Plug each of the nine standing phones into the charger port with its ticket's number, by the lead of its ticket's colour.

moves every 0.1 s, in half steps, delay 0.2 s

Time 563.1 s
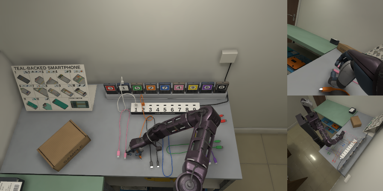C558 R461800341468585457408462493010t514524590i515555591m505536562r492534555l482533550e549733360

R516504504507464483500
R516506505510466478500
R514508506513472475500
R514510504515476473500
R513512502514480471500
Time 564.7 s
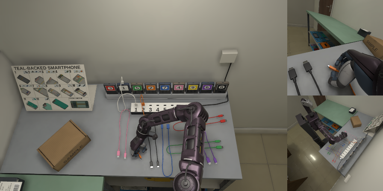C558 R470805345519593468415500448010t514524590i515555591m505536562r492534555l482533550e537732364

R511508503
R514504506
R515504508500500500500
R512506507
R502494501
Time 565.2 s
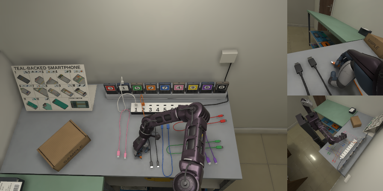C558 R474807345520593468415500448010t514524590i515555591m505536562r492534555l482533550e538732364

R493484498
R479480492
R474484489
R479492492
hold
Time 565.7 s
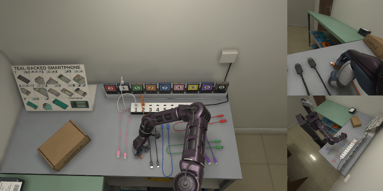C558 R473805346520593468415500448010t514524590i515555591m505537562r492534555l482533550e539731364

hold
R501498498
hold
R499498496498500499500t500501500i500499500
R497500497495500497500t500504499i500496499m500500499r500500499l500500499
